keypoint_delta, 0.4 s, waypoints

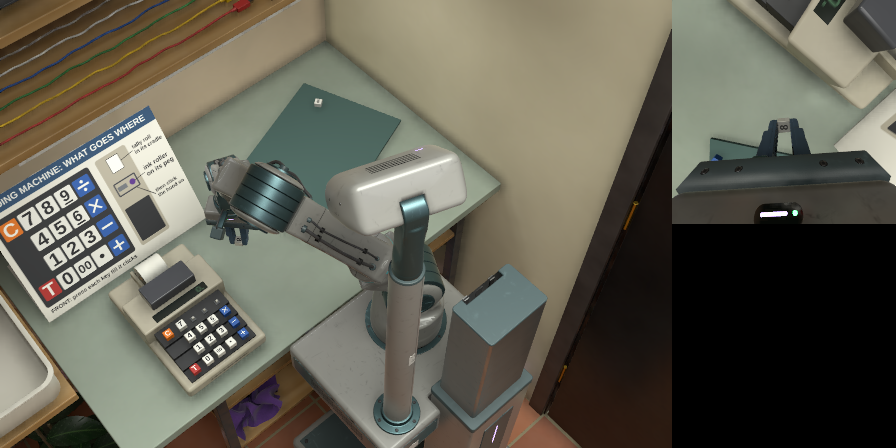R -259 1590 1059, 0 100 0, -99 0 15, 17. Base. Camera 1674, -2 82 57, 100 3 0

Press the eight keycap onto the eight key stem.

R483481456486501521512501478 B500500500
